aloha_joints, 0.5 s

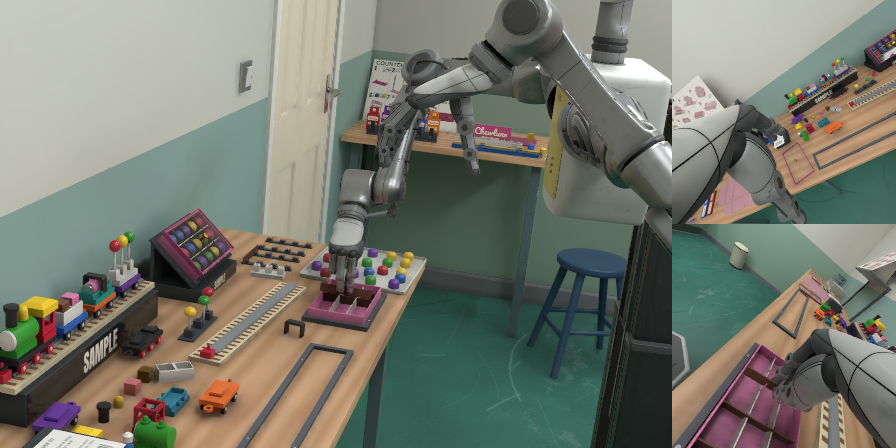R joints 72 54 -113 112 69 -8 -6, 514 -121 60, 1 6 -100, 10 99 7, 0, tips 17 43 134, 27 56 136, 7 57 135, -11 46 60. L joints -27 77 70 133 96 -96 26, 350 541 506, 0 0 -100, -100 0 0, 104, tips 9 10 133, 25 -112 135, 6 -113 135, -11 -113 131. Torso joints 835. Base. Camera 324 1904 802, 11 -95 -28, -99 -13 8
[-0.480, 1.336, 1.230, 2.321, 1.668, -1.674, 0.456, 1.00, 0.009, 0.010, 0.133, 0.025, -0.112, 0.135, 0.006, -0.113, 0.135, -0.011, -0.113, 0.131, 1.258, 0.944, -1.979, 1.953, 1.207, -0.132, -0.111, 0.00, 0.017, 0.043, 0.134, 0.027, 0.056, 0.136, 0.007, 0.057, 0.135, -0.011, 0.046, 0.060, 0.835, 0.000, 0.000, 0.000]

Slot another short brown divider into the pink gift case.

[-0.480, 1.336, 1.228, 2.319, 1.667, -1.673, 0.455, 1.00, 0.009, 0.010, 0.133, 0.025, -0.112, 0.135, 0.006, -0.113, 0.135, -0.011, -0.113, 0.131, 1.069, 0.975, -1.784, 1.950, 0.999, -0.233, 0.000, 0.01, 0.014, 0.059, 0.128, 0.023, 0.047, 0.132, 0.006, 0.051, 0.132, -0.011, 0.046, 0.060, 0.835, 0.000, 0.000, 0.000]
